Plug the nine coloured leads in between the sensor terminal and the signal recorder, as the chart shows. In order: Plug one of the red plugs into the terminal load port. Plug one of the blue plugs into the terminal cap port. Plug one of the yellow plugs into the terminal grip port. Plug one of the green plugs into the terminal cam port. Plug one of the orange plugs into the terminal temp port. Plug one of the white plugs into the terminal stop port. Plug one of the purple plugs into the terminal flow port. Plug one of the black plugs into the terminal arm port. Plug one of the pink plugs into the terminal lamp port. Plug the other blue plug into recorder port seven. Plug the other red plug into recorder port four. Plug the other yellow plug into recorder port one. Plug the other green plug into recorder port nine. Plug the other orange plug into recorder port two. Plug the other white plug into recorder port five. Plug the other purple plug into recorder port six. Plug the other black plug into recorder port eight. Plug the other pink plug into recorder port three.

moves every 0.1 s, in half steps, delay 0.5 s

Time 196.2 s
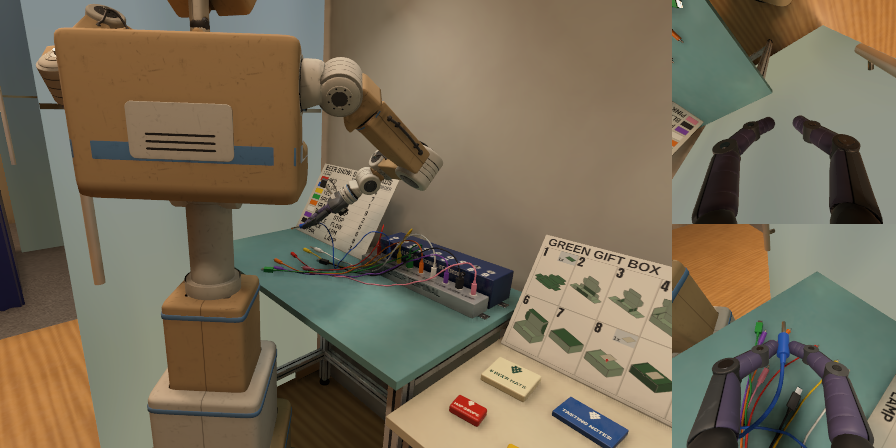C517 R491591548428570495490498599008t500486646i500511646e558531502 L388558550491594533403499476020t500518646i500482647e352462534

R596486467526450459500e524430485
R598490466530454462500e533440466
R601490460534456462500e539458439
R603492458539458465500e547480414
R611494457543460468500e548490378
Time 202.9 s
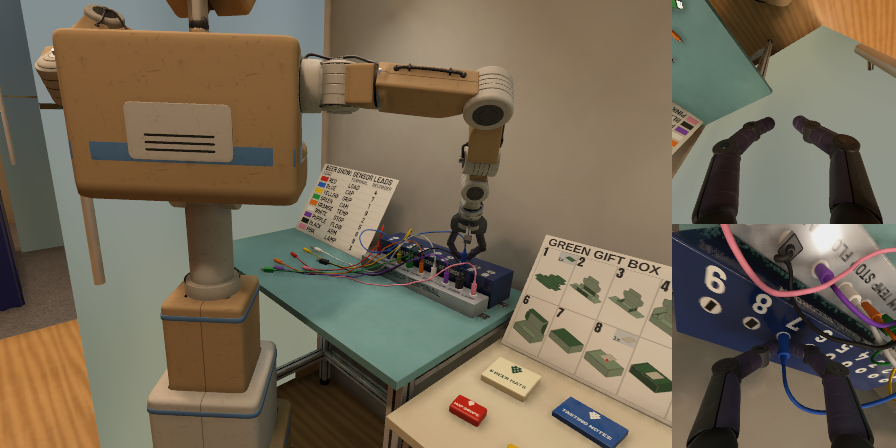C517 R599604515512592536406499534011t500486645i500514647e577498453 L388558550491594533403499476020t500518646i500482647e352462534

R441430506493524505500t500499501i500502500
R412436524487546508500t500498501i500502500
R404452535482556512500
R408466537480560513500i500501500
R410478538480562515500
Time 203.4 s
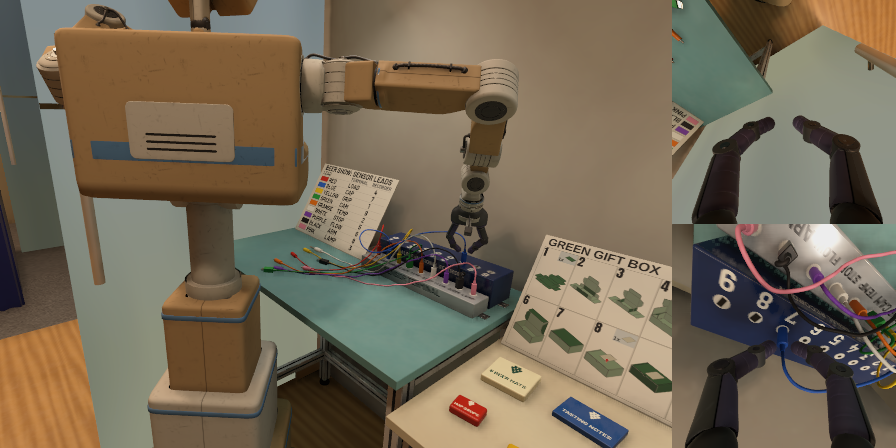C517 R596594513513593536406499535016t500483645i500516646e576494446 L388558550491594533403499476020t500518646i500482647e351462534

R412488534481562519500
R415496530482560524500
R415500530484560526500
R419502529488558529500e488502571 Le502502500
R419504529491558531500
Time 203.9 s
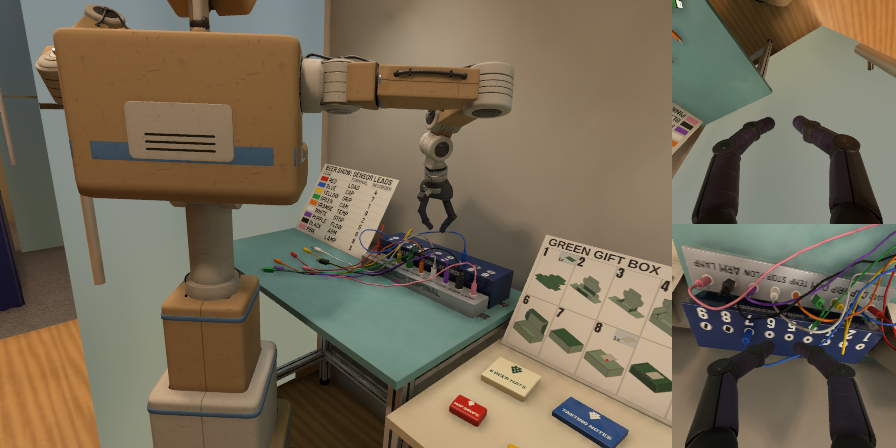C517 R571583522514598512439499579020t500481646i500518646e578496464 L388558550491594533403499476020t500518646i500482647e352462534

R421504527495558534500
R422506525497556536500
R422504525503554539500
R422504525508552540500
R422504525512550540500
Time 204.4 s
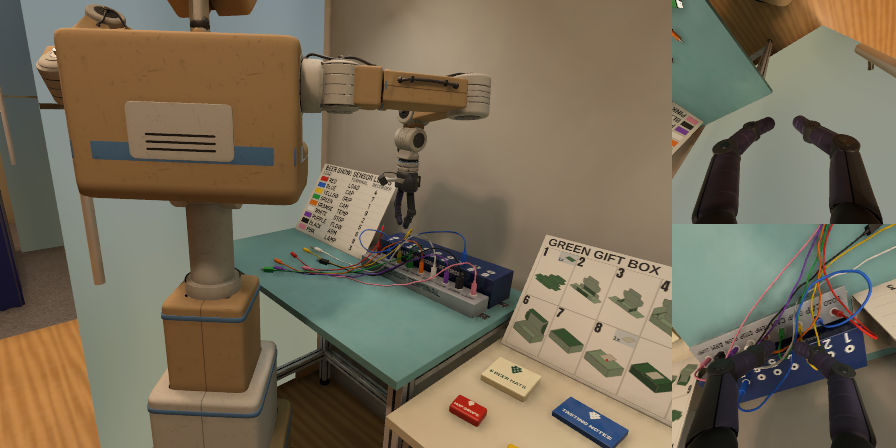C517 R551584529494600499484500599020t500481646i500518646e576497484 L388558550491594533403499476020t500518646i500482647e352462534

R418506525516550541500
R416508524521548539500
R413508526527548540500
R411514528531546541500
R409524527534546541500
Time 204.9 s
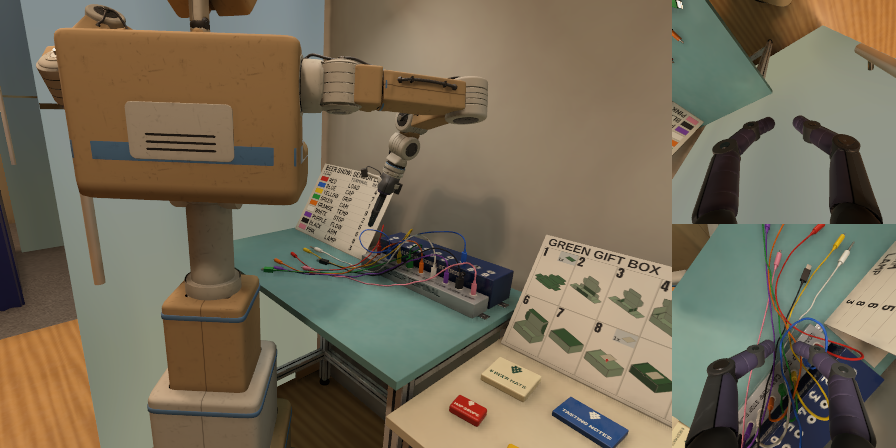C517 R529586536463592512533501595020t500481646i500518646e577500482 L388558550491594533403499476020t500518646i500482647e352462534

R411546526539544540500
R420570523544544535500
R429588518544540529500
R429596514543536524500
R434586511530524516500
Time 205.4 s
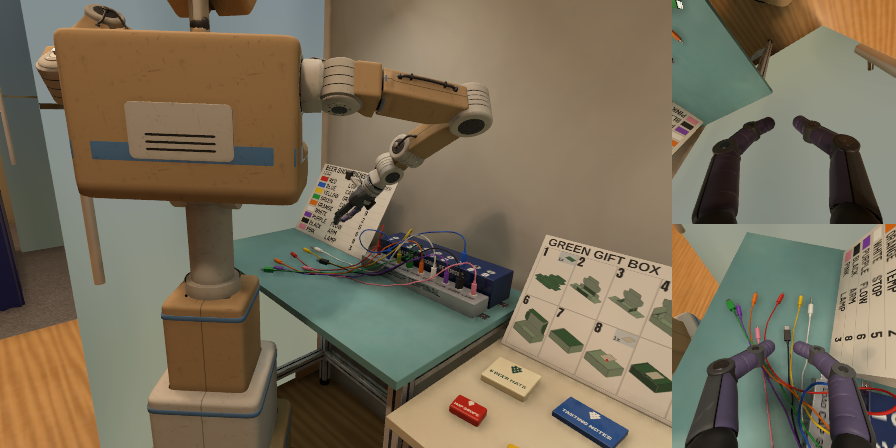C517 R506590545446568549568501573020t500481646i500518646e576508480 L388558550491594533403499476020t500518646i500482647e352462534

R442572510515514506500e397594497
R456554510e425556503
R471538508e449534503
R485520504
hold
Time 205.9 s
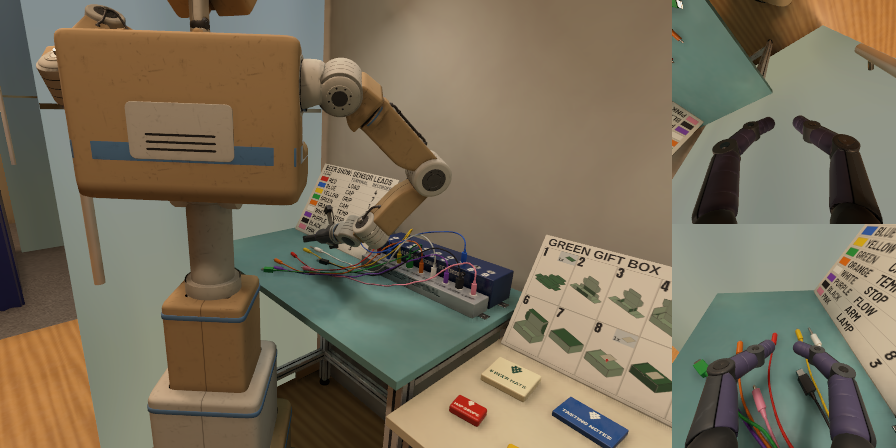C517 R486611552452533582587502550020t500481646i500518646e553547485 L388558550491594533403499476020t500518646i500482647e352462534

hold
hold
R495502509502500500500
R489506523
R481510532502502500500
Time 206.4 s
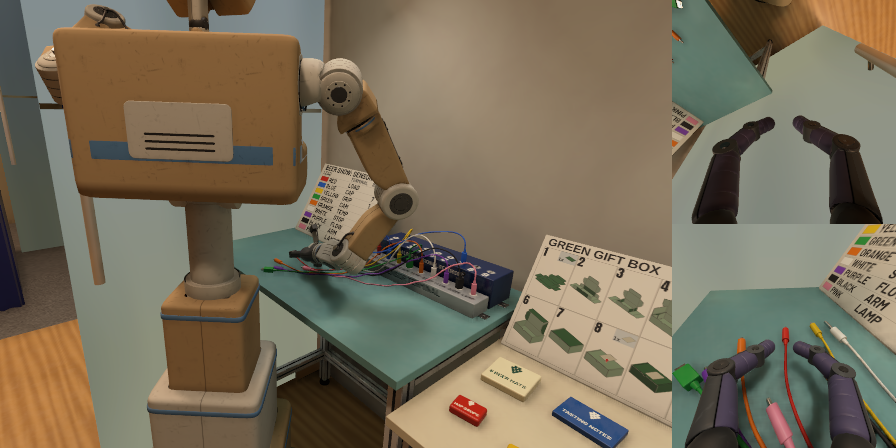C517 R479620554455530584588501547020t500481646i500518646e542556485 L388558550491594533403499476020t500518646i500482647e352462534

R480512538502502498500
R480516538
R484518530
R489520519
R495520509
R497516504
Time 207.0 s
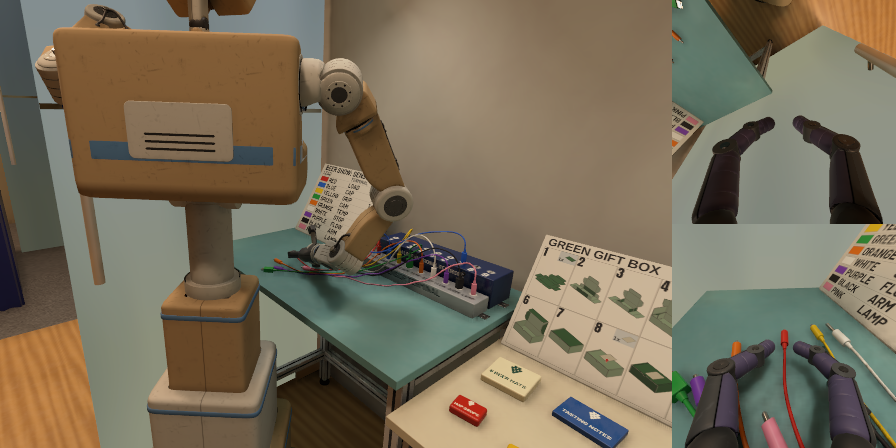C517 R477622560455529585588500547020t500481646i500518646e535558487 L388558550491594533403499476020t500518646i500482647e352462534

R498508500
R498502498
hold
hold
R500506498t500504500i500495500
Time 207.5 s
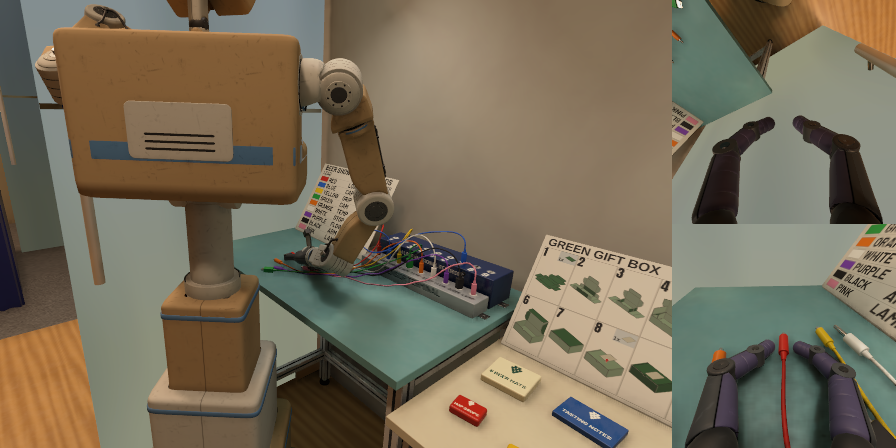C517 R474628566455529585588500547020t500481646i500518646e527561489 L388558550491594533403499476020t500518646i500482647e352462534

R500508498
hold
Rt500504500i500494500
Rt500505500
R502506498i500494499
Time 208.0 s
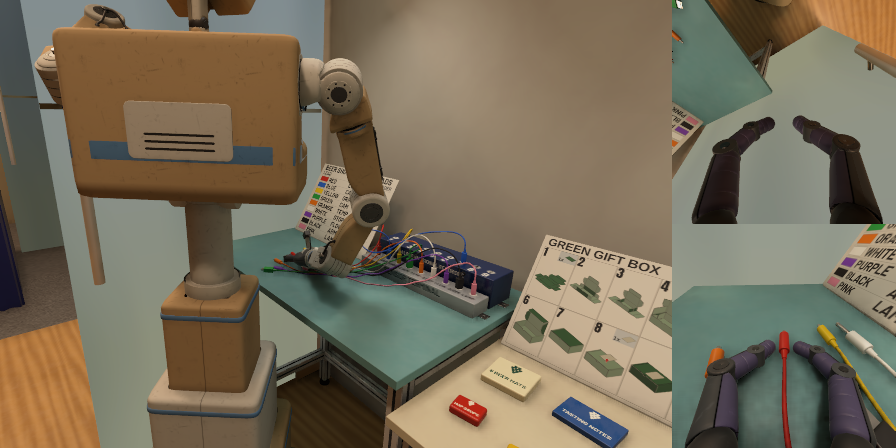C517 R473628566455528585588500547019t500482646i500518646e526562488 L388558550491594533403499476020t500518646i500482647e352462534

R502492498t500506500i500493499
R503472496500500498500t500506499i500493499
R507444497t500504498i500494498
R517428492500496498500t500509495i500485492
R538420491495478495500t500512494i500480490
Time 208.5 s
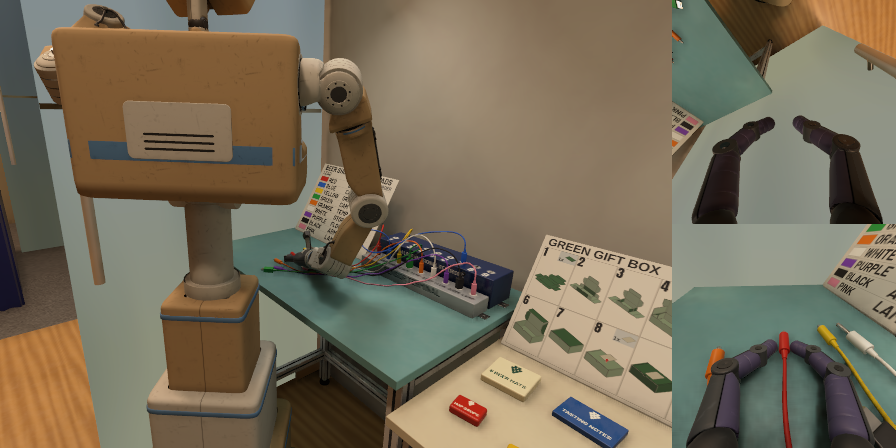C517 R473628566455528585588500547012t500485647i500514647e525562488 L388558550491594533403499476020t500518646i500482647e352462534

R556414488489458492500t500514494i500479490
R566418487486442488500t500516493i500478489
R571424486484434484500t500518492i500475487
R567432485483434479500t500519491i500473485
R563436487483436477500
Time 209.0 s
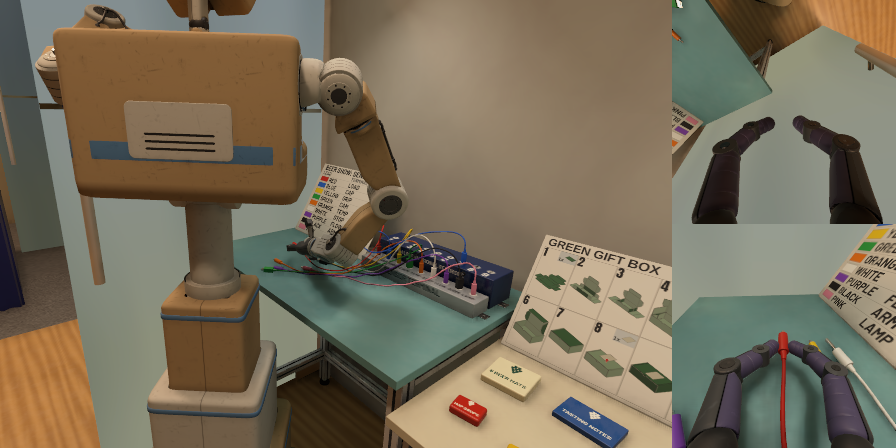C517 R478615565451531582586499552007t500487646i500511646e544552491 L388558550491594533403499476020t500518646i500482647e352462534

R558436488484436471500
R556438490486436468500e498410554
R556438490489438464500e483408564
R556440490493440463500
R558444488497440461500
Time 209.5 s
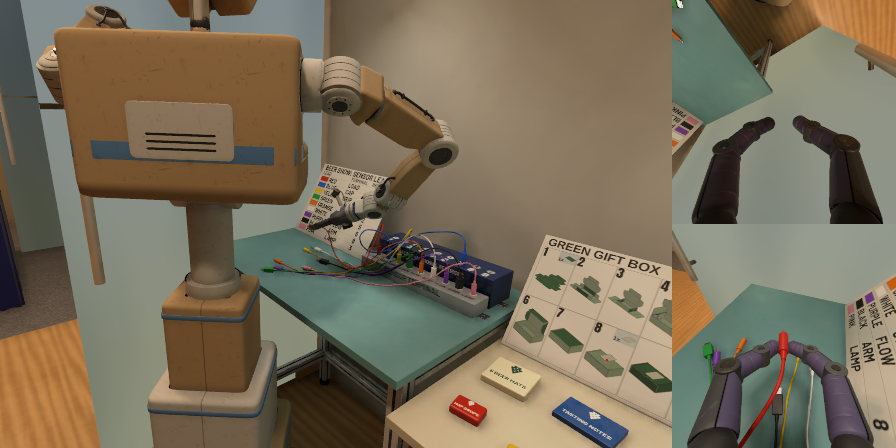C517 R494597561424550541546497589006t500488646i500511646e567519497 L388558550491594533403499476020t500518646i500482647e352462534

R563452487502442458500e455428558
R567460485507444454500e459444547
R569470482511446453500e469458532
R572478478515448454500e482466516
R574484476521450454500e499470496
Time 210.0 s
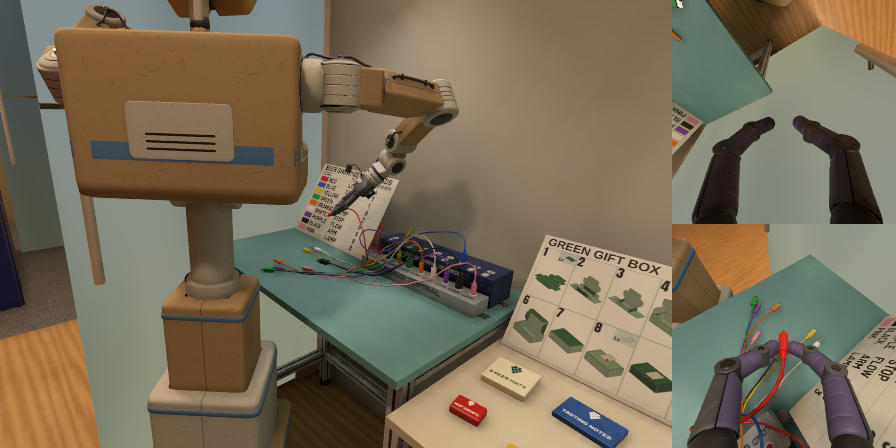C517 R510583557434575497493497600006t500488646i500511646e564497510 L388558550491594533403499476020t500518646i500482647e352462534

R581490473527452453500e516474476
R587492472533454454500
R593492471537456457500
R600494468540460459500e556520407
R608498467537468467500e557542387
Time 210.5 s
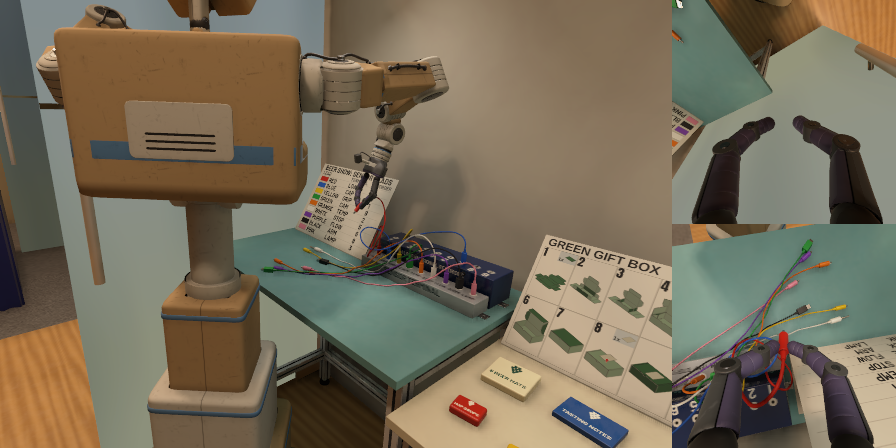C517 R530577552473595486447497585006t500488646i500511646e561486513 L388558550491594533403499476020t500518646i500482647e352462534

R616508464532476474500e549556374
R606534469518488484500e530550401
R591558475507496493500
R563570485
R534566491
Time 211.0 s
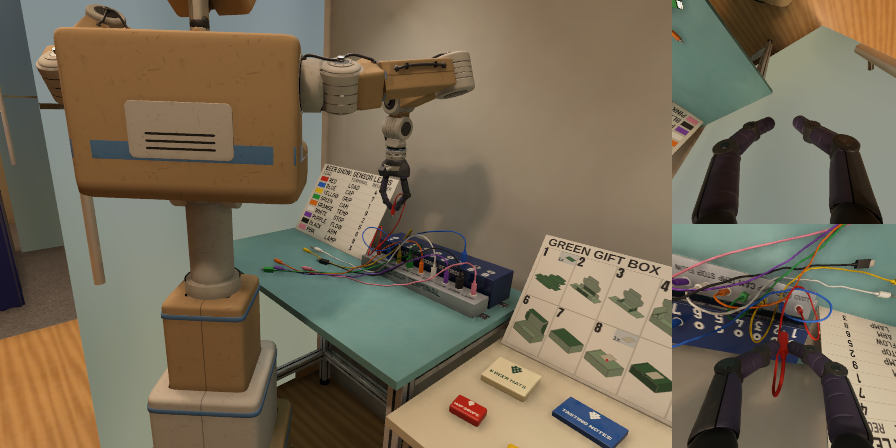C517 R560577545510598519417498556006t500488646i500511646e574488491 L388558550491594533403499476020t500518646i500482647e352462534

R513548494
R503532496
R499516496
Rt500516492i500476487
R498496498t500510496i500484493
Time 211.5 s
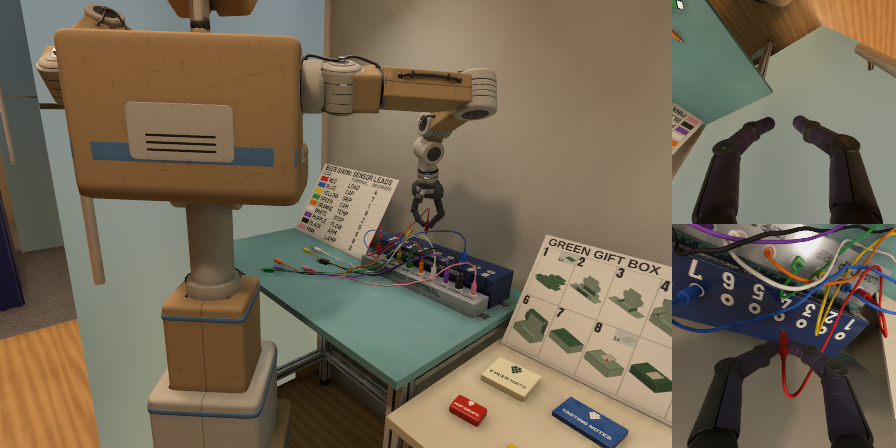C517 R578593540514596524415499553006t500488646i500511646e578497477 L388558550491594533403499476020t500518646i500482647e351462534

Rt500508497i500487495
hold
Rt500509496
Ri500487494
hold
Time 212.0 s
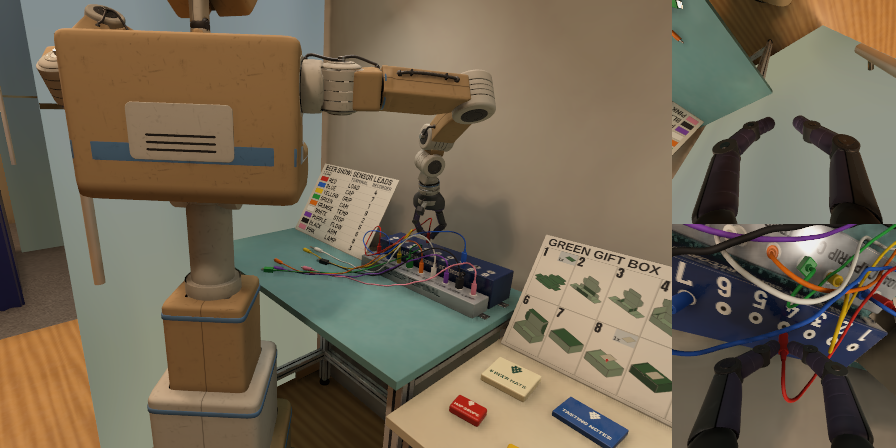C517 R578597540514596525415499553007t500487646i500511646e577497479 L388558550491594533403499476020t500518646i500482647e352462534

hold
R496498497500500498500t500513494i500481491
R494502497501500496500t500514494i500479490
R495506495t500515493i500478489
R496506497
R498506498
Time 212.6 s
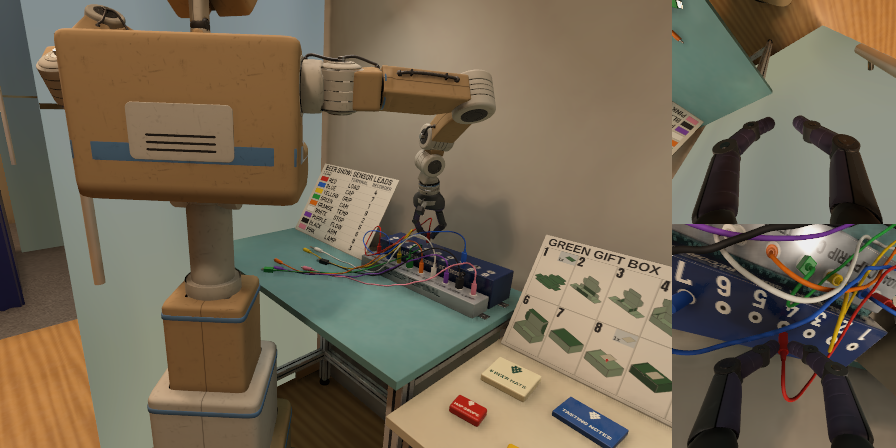C517 R578597540514596525415499553007t500487646i500511647e577497479 L388558550491594533403499476020t500518646i500482647e352462534

R498504498
R498502498e498506500
R496500497e500508498
R497502495
hold
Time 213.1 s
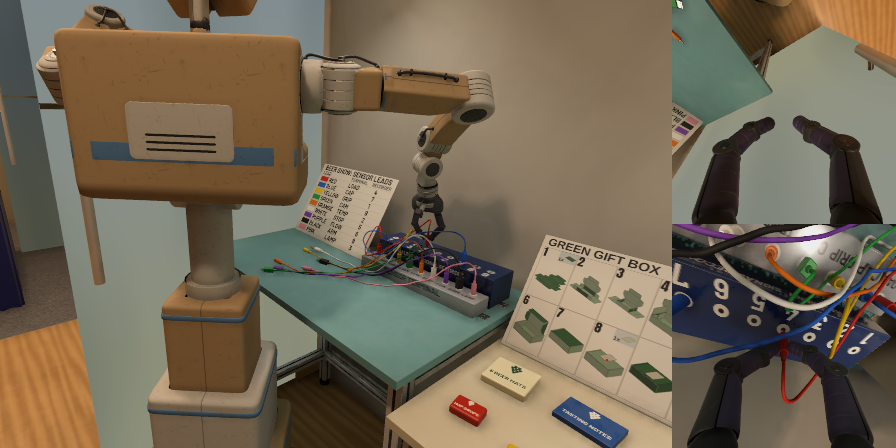C517 R578599540516596525415500553006t500488646i500511646e577498480 L388558550491594533403499476020t500518646i500482647e352462534

R498500500
hold
Ri500478489
Rt500518491i500473485
Rt500521489i500469482
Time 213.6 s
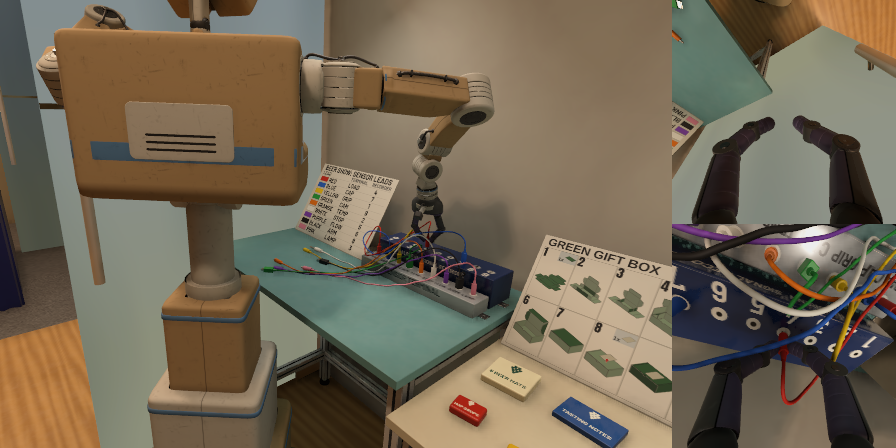C517 R577600540516596525415500553006t500488646i500511646e577499480 L388558550491594533403499476020t500518646i500482647e352462534

Rt500524487i500466478
Rt500521489i500469482
Rt500514494i500478489
R498500498i500479490
R499504496i500478489
R499508496t500518492i500474486
